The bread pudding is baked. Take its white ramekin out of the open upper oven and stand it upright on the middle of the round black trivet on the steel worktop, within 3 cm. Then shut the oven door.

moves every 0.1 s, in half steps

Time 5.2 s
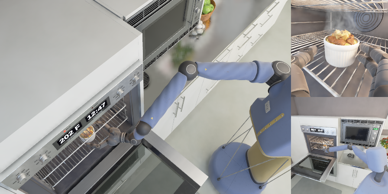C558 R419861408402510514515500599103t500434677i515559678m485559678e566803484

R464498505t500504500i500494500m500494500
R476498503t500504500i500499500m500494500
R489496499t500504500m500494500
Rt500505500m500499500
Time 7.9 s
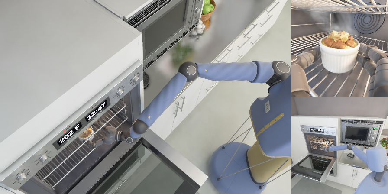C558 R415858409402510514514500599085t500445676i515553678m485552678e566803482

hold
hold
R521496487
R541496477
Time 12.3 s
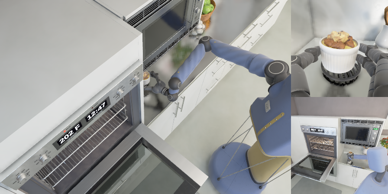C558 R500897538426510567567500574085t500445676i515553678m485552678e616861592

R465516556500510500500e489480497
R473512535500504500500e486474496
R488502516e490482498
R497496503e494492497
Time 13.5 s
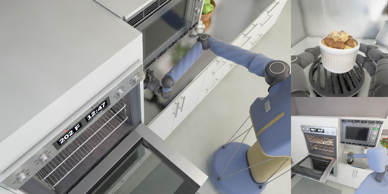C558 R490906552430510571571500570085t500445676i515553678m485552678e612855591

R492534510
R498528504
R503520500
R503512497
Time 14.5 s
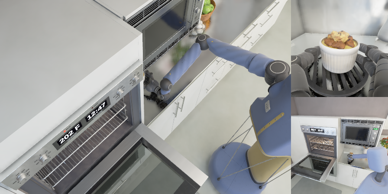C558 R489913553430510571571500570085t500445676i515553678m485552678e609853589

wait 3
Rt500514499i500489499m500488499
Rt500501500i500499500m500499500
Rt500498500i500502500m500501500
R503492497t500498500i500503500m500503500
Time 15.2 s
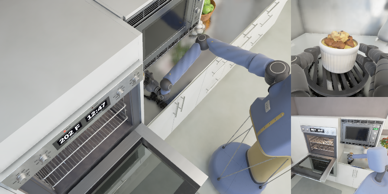C558 R489913553430510571571500570088t500444676i515554678m485553678e609853589

Rt500497500i500504500m500504500
R503496497t500493500i500507500m500509500
Rt500484500i500515500m500516500
Rt500482500i500517500m500518500
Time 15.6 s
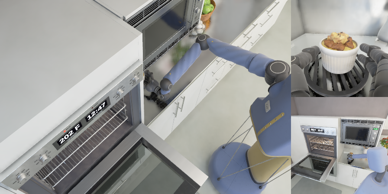C558 R489913553430510571571500570105t500435677i515563678m485562678e609853589

hold
Rt500493500
hold
Rt500499500
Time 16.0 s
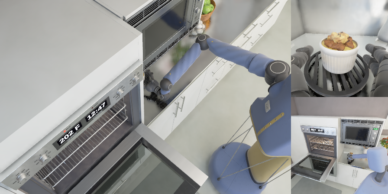C558 R489913553430510571571500570131t500422677i515575678m485575678e609853589

Rt500501500
hold
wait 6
R519492480
R537490461
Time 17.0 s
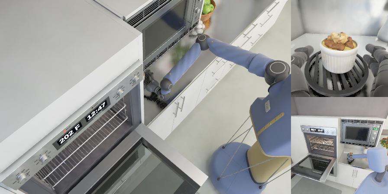C558 R490913553430510571571500570130t500422677i515575678m485575678e610855589

R557488443e524546505
R567486428500496500500e525548504
R572486413499492499500e524546500
R572486403497488497500e519540497
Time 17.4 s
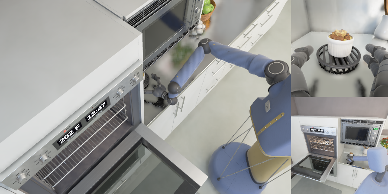C558 R504910537428512569569500572130t500422677i515575678m485575678e616867590

R565486396495482494500e513528496
R558490391492474491500
R550494388491468490500
R543496386491464487500
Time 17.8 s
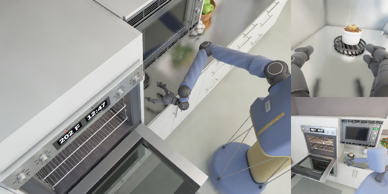C558 R516909514418521554555501583130t500422677i515575678m485575678e618872589

R534498383491460484500
R532500383492460483500e479476495
R529500383494460484500e468468486
R527502381495462486500e456464478
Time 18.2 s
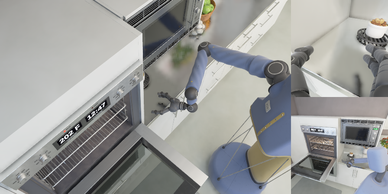C558 R522910488410533527529501596130t500423677i515575678m485575678e614870587

R527504381498466489500e444458465
R527506381500470492500
R529508380502474496500
R532510383501476499500
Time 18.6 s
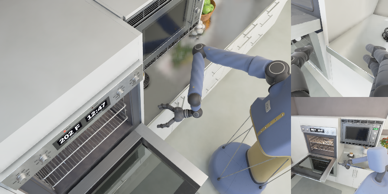C558 R527912462408538507507500600130t500423677i515575678m485575678e601864575

R536510384503478503500
R539510384504480504500
R544516388504480507500e424448388
R547518391504480510500e423434376
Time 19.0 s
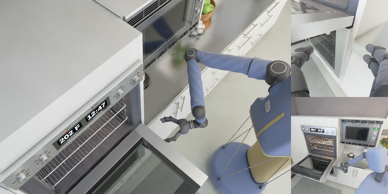C558 R535916437406534492491497600130t500423677i515575678m485575678e583854553

R548516392505480514500e428438366
R552520394503478516500e444454357
R554520395503476516500e450462352
R554520395503476516500e461468349
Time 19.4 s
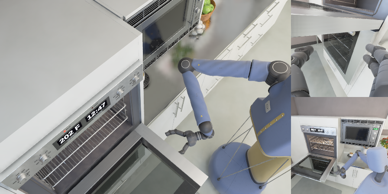C558 R545920413405523477475492596130t500423677i515575678m485575678e570844523

R551522392502476517500
R545520389499476517500
R533520390501478516500
R520514391499480514500
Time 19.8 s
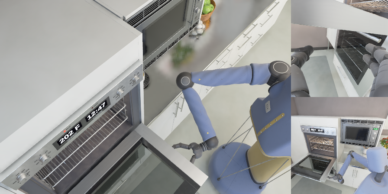C558 R554925389409511460459488590130t500423677i515575678m485575678e566841489

R502504398499484511500
R486494410501490507500
R479480435500494503500
R485472462e509438441
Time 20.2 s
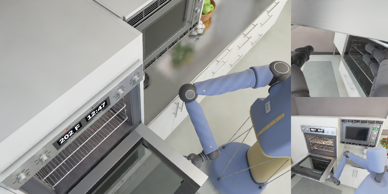C558 R552924370413504452452485586130t500423677i515575678m485575678e568832463

R492478483e505454466
R500490494e504476483
hold
hold
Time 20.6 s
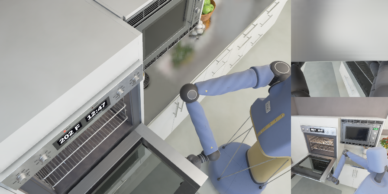C558 R551921368413505452452486586130t500423677i515575678m485575678e568827460

R504500499501500501500
hold
R501492499
R500478497
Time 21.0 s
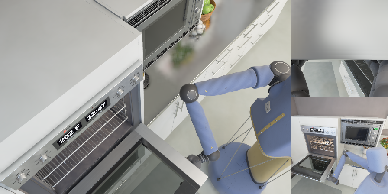C558 R551921368413504452452485586130t500423677i515575678m485575678e568827461

R500466497499500501500
R500452497498498504500
R500432500503498506500
R497416503505498509500i500502500
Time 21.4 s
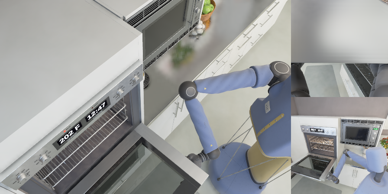C558 R550915367413501451452488587130t500423677i515574678m485575678e567825466

R491408505507500510500i500503499
R485404508506502513500i500504499
R482406510506502513500i500505499
R478408512506504513500
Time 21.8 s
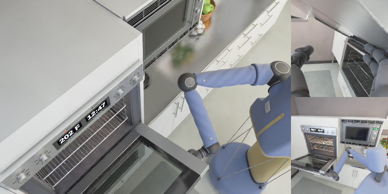C558 R547897369412496453453487588129t500423677i515573679m485575678e566816475

R471412515506506513500i500506499
R466416520505508514500
R463420522504508513500i500507498
R459426526505510512500i500508498
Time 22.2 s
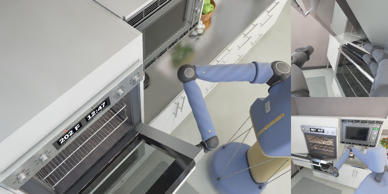C558 R540877374410489458460486590128t500423677i515571679m485575678e565811486

R455428527505512512500i500510498e502462536
R450432531504512510500i500512498e505464533
R447436534504512510500i500513497e506466530
R446440535502514509500i500514497e504468531
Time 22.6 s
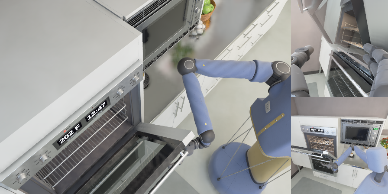C558 R529863381407484467470484594127t500423677i515570679m485575678e565808497

R446446535503514506500i500515497e506472530
R446454535504514504500i500517496e503472527
R449460536503514506500i500518496e506478522
R453466532501512504500i500519496e502482517
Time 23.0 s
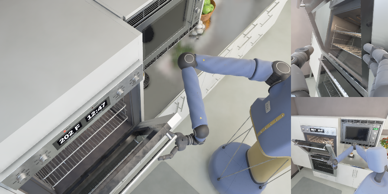C558 R517852389404481478481483597128t500423677i515571679m485575678e566806505

R455474530503512503500i500519496
R456478532501512501500i500519495
R457482530500512500500
R457484530500512500500
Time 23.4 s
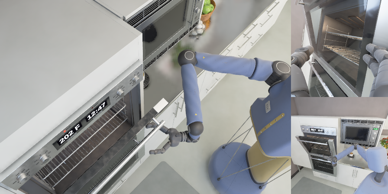C558 R507846396403480486490483598131t500423677i515578678m485575678e567806510

R459488532501512499500
R459488529500512497500i500508498
R463492525499512499500i500501500
R469492520500510500500i500489503
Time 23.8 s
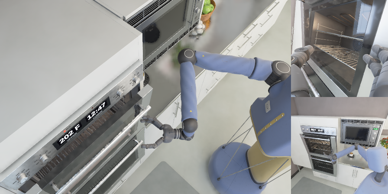C558 R498844404402481496499483599137t500423677i515589675m485575678e567809514

R481494512500506500500i500487503
R494496505i500489503
hold
hold
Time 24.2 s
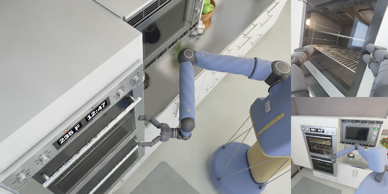C558 R495843406402481498501483599131t500423677i515577678m485575678e567810515

Ri500499500
hold
hold
R504500496
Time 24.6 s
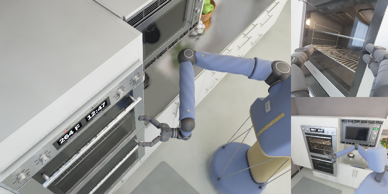C558 R495843406402481498501483599130t500423677i515575678m485575678e567810514

hold
hold
hold
R511498482t500492500i500508500m500508500
